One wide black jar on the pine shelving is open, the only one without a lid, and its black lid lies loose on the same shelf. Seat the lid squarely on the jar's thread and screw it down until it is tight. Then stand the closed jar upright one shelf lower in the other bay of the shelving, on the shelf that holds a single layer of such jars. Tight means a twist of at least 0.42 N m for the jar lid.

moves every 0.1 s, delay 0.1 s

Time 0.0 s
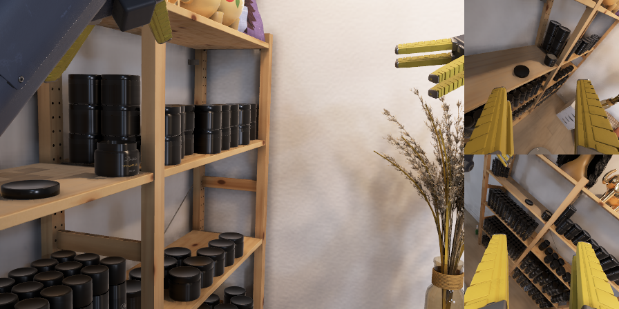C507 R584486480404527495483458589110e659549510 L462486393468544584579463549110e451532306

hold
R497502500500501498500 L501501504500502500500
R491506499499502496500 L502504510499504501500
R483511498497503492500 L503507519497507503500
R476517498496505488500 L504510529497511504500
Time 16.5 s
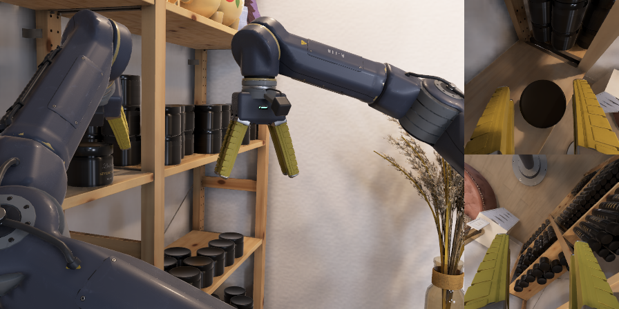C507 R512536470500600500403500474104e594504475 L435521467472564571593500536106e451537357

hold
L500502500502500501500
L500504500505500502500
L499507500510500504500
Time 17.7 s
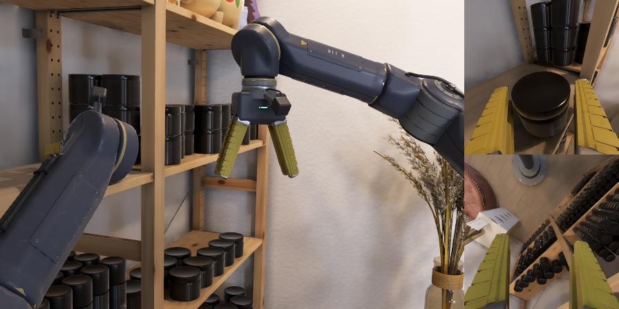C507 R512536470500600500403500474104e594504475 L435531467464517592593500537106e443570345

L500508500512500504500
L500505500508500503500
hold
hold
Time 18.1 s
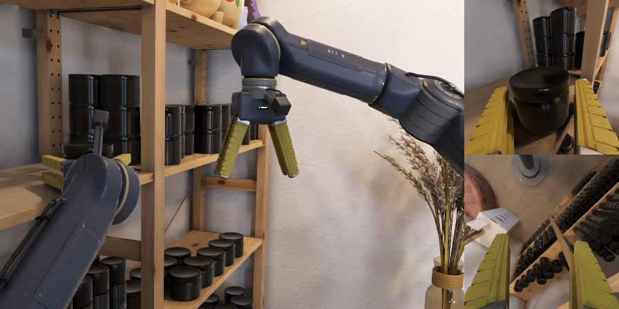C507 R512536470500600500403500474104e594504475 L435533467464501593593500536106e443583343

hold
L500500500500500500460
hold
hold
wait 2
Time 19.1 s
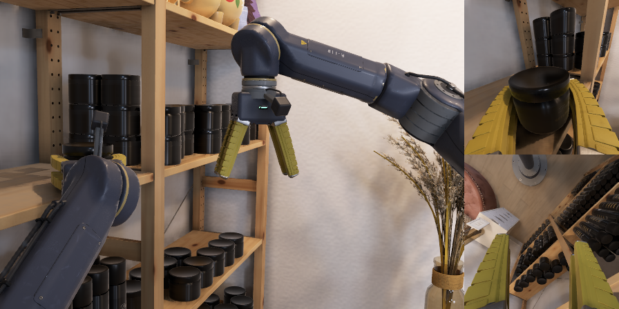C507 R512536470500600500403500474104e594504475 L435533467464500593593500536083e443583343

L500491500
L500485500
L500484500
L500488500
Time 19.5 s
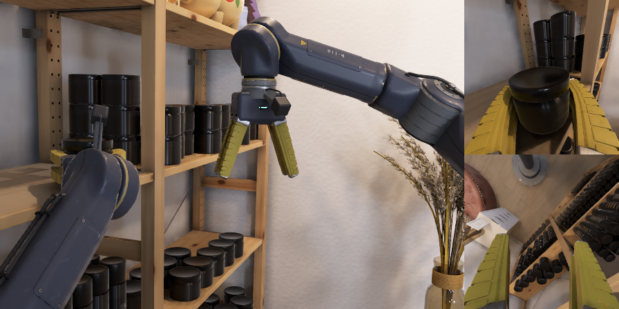C507 R512536470500600500403500474104e594504475 L434530467464500593593500536082e443581344

L500494499
L500498499501500500500
hold
hold
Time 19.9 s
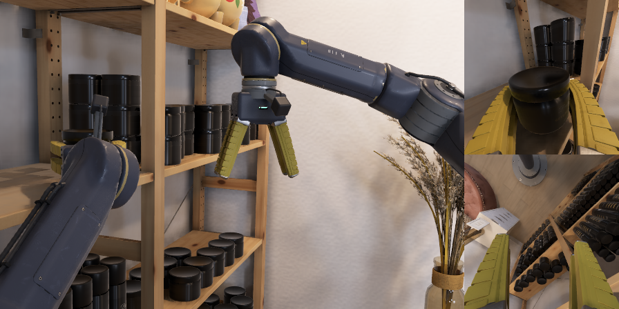C507 R512536470500600500403500474104e594504475 L435527467464500593593500536082e443580345

L509500499500502500500
L520501498500505500500
L535502496500508500500
L547503495500511500500
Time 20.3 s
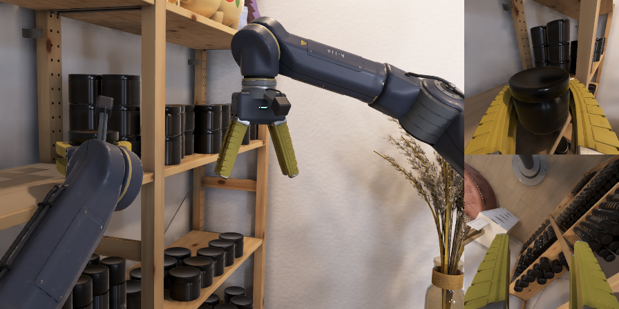C507 R512536470500600500403500474104e594504475 L439527467467500594594500533082e443580344

L553505494499513500500e499501495
L553509494499515500500e499504494
L546520495500517500500e500514491
L538531496500519500500
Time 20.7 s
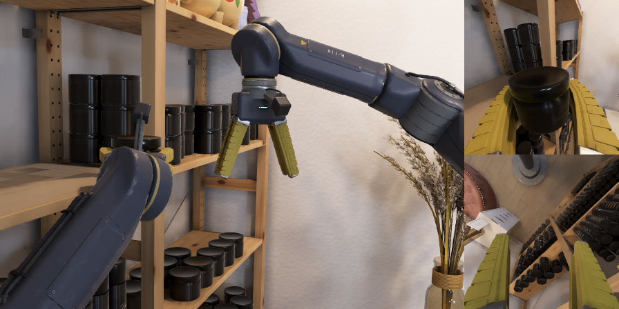C507 R512536470500600500403500474104e594504475 L461530464485500599599500515082e443582343

L531537497500520500500
R499501499 L528539497500520500500
R494504497 L527541497500520500500
R486508493 L526541496500520500500
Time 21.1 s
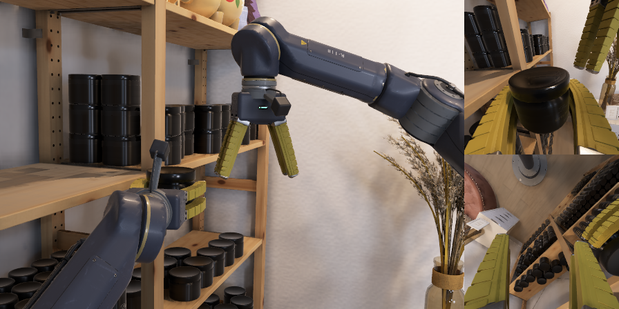C507 R512536470500600500403500474104e594504475 L476546463513500599599500487082e444592336

R474516487 L525540496500519500500
R465522483 L523536497500518500500
R461525482 L517528498500514500500
R463523482 L511518498500509500500
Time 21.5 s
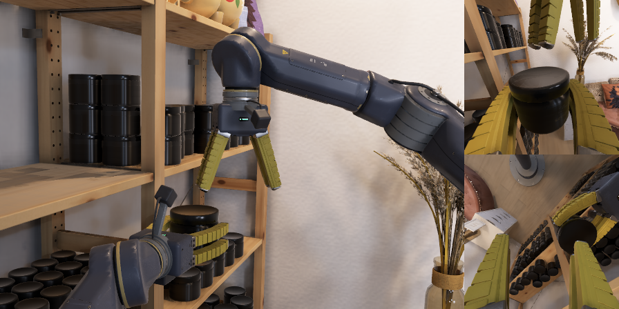C507 R502543465500600500403500474104e584508471 L487563462540500592592500460082e445600332

R472518486 L506508499500505500500
R481511491
R491505496
hold
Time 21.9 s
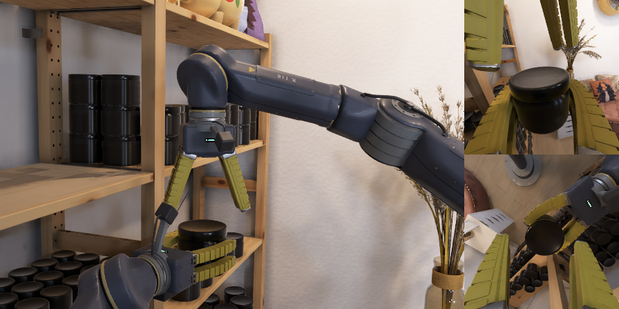C507 R489551459501600500403501474104e572514464 L490568461548500588588500452082e447605333

R500500500
hold
R500501500
R501508500
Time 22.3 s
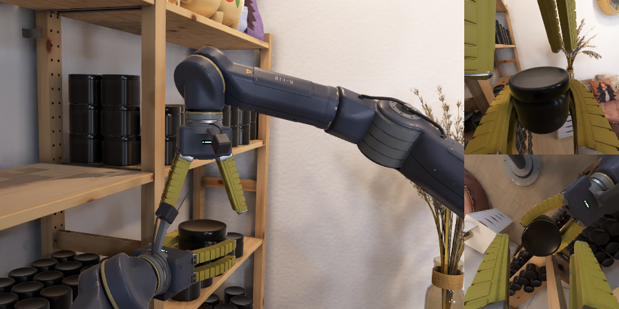C507 R488551458500600500403500474104e571514464 L490568461548500588588500452082e447605333

R500515500e501512511
R500519501
R500518500
R500510499
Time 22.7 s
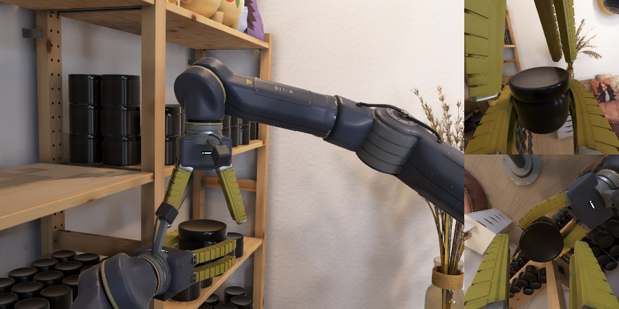C507 R488557459500600500403500474104e572518468 L490568461548500588588500452082e447605333

R500503500
hold
R500500500500500500462
hold
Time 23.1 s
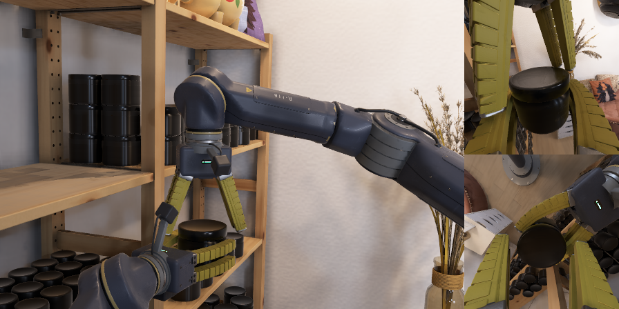C507 R488559459500600500403500474104e572520469 L490568461548500588588500452082e447605333

hold
hold
hold
hold
hold
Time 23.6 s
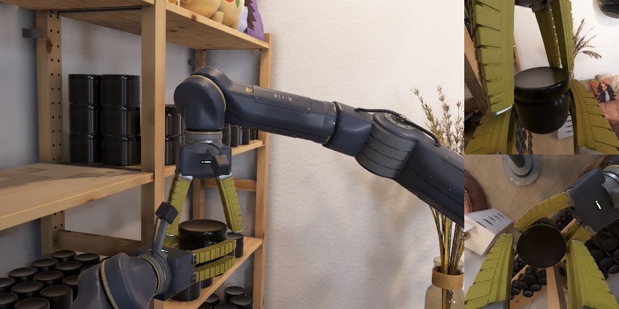C507 R488559459500600500403500474088e572520469 L490568461548500588588500452082e447605333

hold
R500499500500504500500
R500499500500522500500
R500500500500542500500
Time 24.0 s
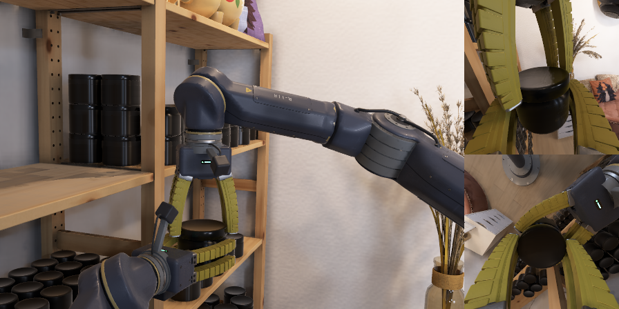C507 R488560459500600500403500477079e572520469 L490568461548500588588500452082e447605333

R500500500500551500500
R500499500500552500500e499507504
R500499500500553500500
R500500500500553500500
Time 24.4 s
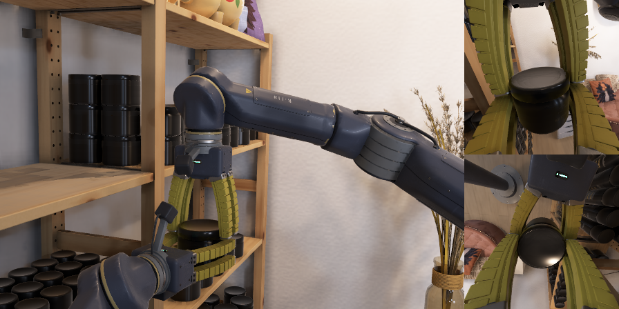C507 R488560459500600500411500546079e571522470 L490567461548500587587500452082e447605333

R500499500500553501500
R500499500500553501500
R500499500500553500500e497508502
R500499500500553500500e496509502
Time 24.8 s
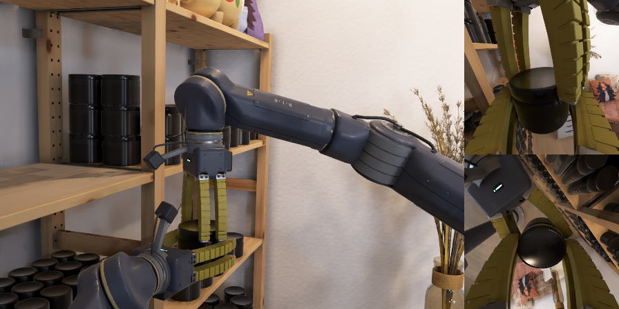C507 R488560459500600500472500596079e571524471 L490567461548500587587500452082e447604333

R500499500500552500500e497508502 L500500500
R500499500500552500500e497507501
R499499500500553500500e497507501
R500499500500553500500e496508501
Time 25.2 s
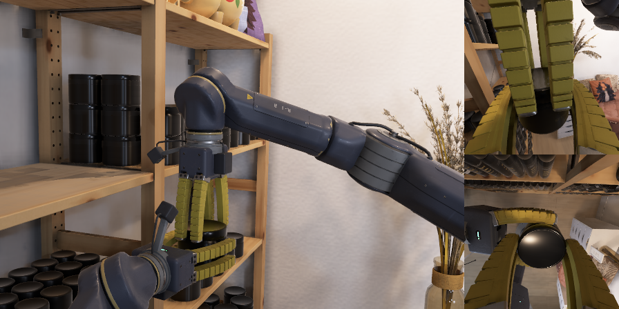C507 R488560459500600500549500587079e569528472 L490567462548500587587500452082e447604333

R500499500500553500500e496508501
R500499500500553500500e496508500
R500498500500552500500e496508500 L500499500
R500499500500552500500
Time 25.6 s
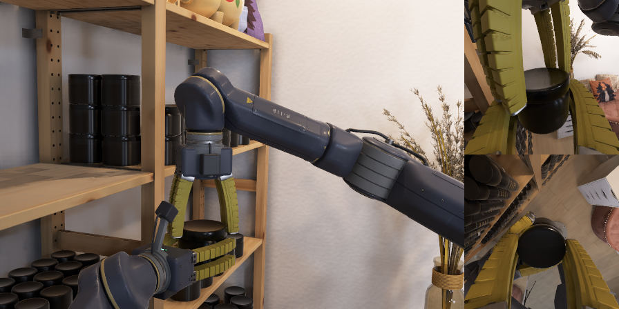C507 R488560458500600500597500524079e568532472 L490567462548500587587500452082e447604333

R500499500500551500500
R500499500500549500500
R500499500500548500500e500499499
R500499500500547500500e501497499
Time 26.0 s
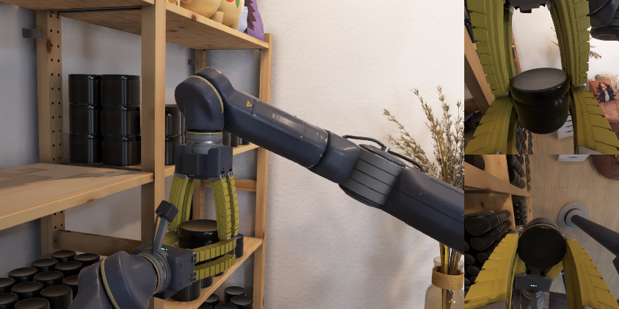C507 R488560458500600500586500449079e566535473 L490567462548500587587500452082e447604333

R500498500500542500500e501497499
R500499500500534500500e501495499
R500499500500523500500e502495499 L500500500
R500499500500511500500
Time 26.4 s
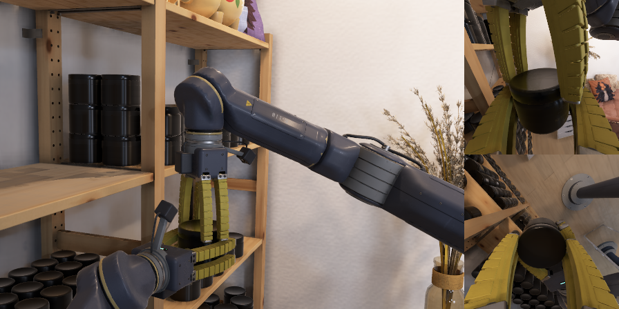C507 R488560458500600500541500409079e567534472 L490567461550500587587500450082e447605334

hold
R500499501
R500499501500502500523
hold
hold
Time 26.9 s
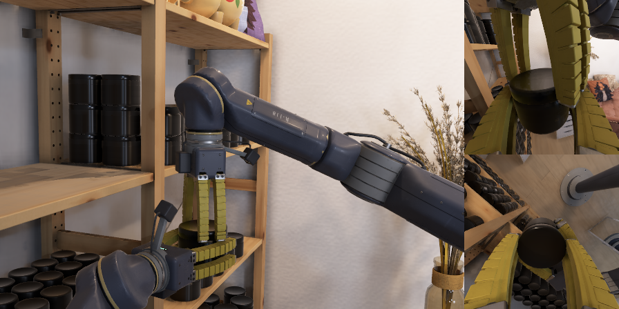C507 R488560459500600500534500406079e567533472 L490567462550500587587500450082e447605334

hold
hold
hold
R500500499
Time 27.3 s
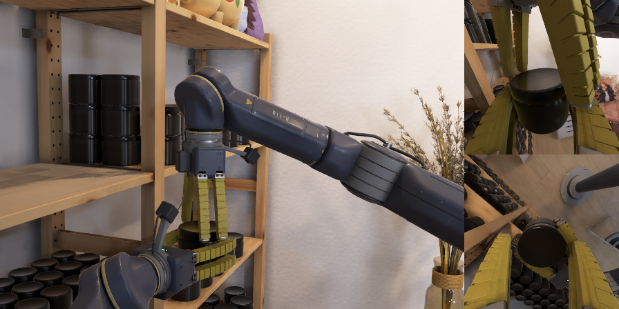C507 R488559459500600500533500406104e567533472 L490567462548500588588500452082e447604333

R500500499500486500500
R500500500500464500500e505489499
R500500500500451500500
R500500500500448500500
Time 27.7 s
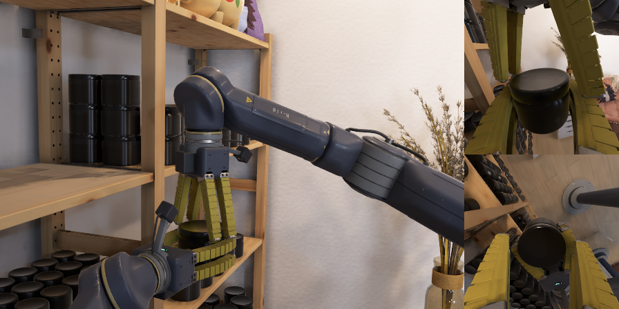C507 R488559459500600500564500423104e568531472 L490567461548500588588500452082e447604333

R500500500500448500500
R500500500499447500500
R501499500500447500500
R500499500500447500500
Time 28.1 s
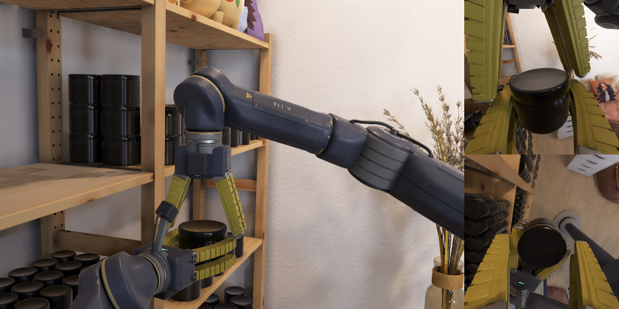C507 R488560459500600500600500493104e569526471 L490567462548500588588500452082e447604333

R500500500500447500500e502496499
R500500500500448500500
R500499500503460503500
R499497500508479508500
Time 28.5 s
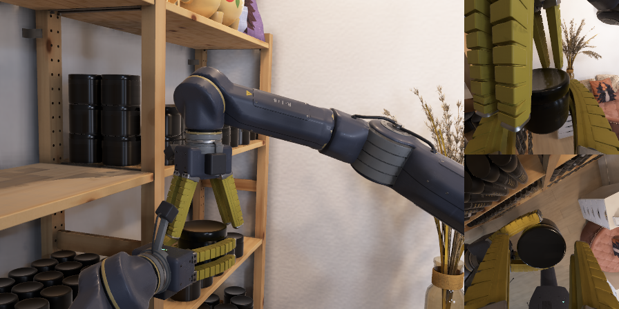C507 R488559459500600501576500566104e570523470 L490567462548500588588500452082e447604333

R499496502511491511500
R499496502511495512500
R499496501511495513500
R498497501511495513500
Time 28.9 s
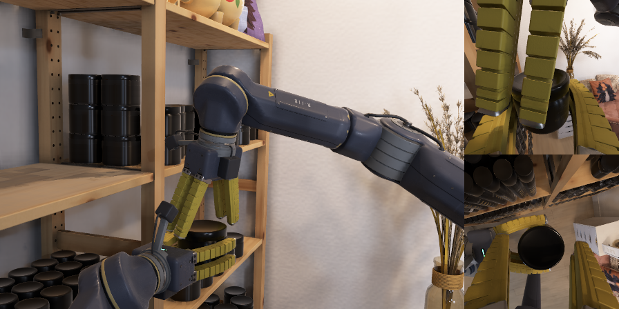C507 R488558459482597516564500577104e576523476 L490567461548500588588500452082e447604333

R498497501510495513500
R498497501510495513500
R499497501510494514500
R499498500509494514500e513513516
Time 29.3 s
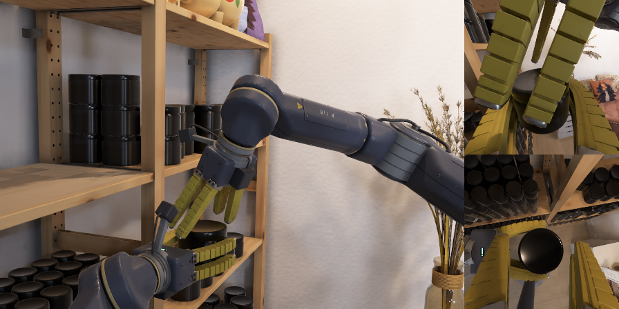C507 R487556459461588528558500582104e583525482 L490567462548500588588500452082e447604333

R499499501509495513500
R498498501509495514500
R499498500507495512500
R500499500505496509500
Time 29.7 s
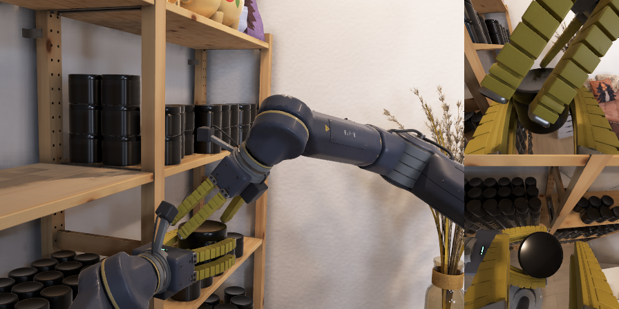C507 R486556460441573535551500586104e588529489 L490567461548500588588500452082e447604333

R499500500504497506500
hold
hold
R500500500499500500462
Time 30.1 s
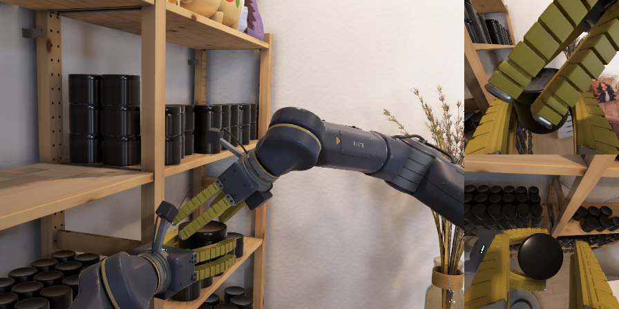C507 R486555460435567536548500588104e591532492 L490567462548500588588500452082e447604333

hold
R500500500500500500500
R500500500
hold
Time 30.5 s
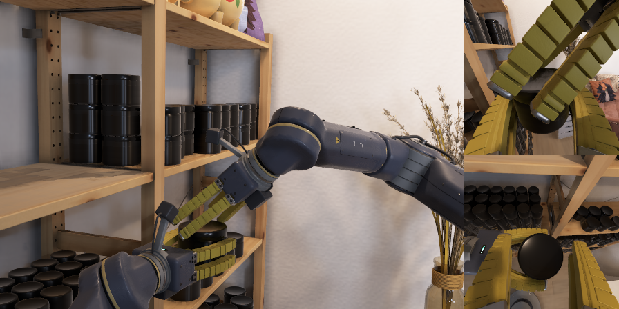C507 R486555460435567535548500588094e591532492 L490567462548500588588500452082e447604333

hold
hold
hold
L500500500500500500518
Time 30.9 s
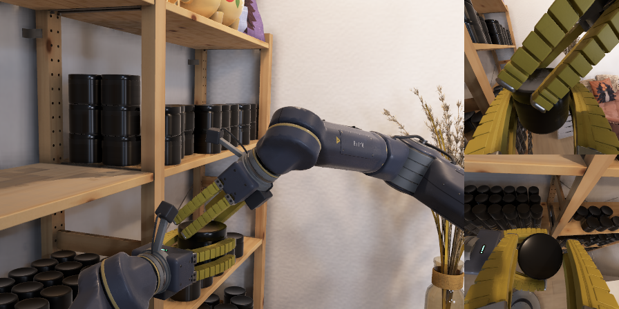C507 R486555460435567535548500588082e591532492 L490567461548500588588500452082e447604333

hold
hold
hold
hold
hold
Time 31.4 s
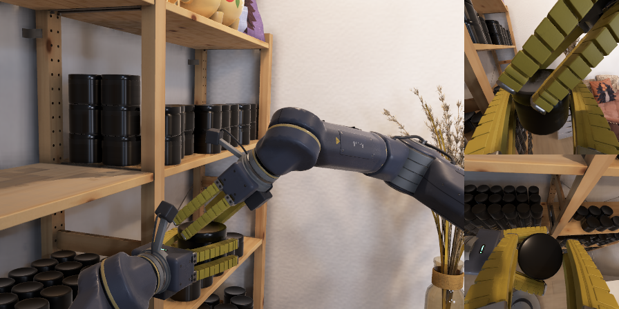C507 R486556460435567535548500588082e591533492 L490567461548500588588500452099e447605333

R501499502 L499500498
R504499508 L496500492
R508502516 L491500484
R511509528500501500500 L485501473
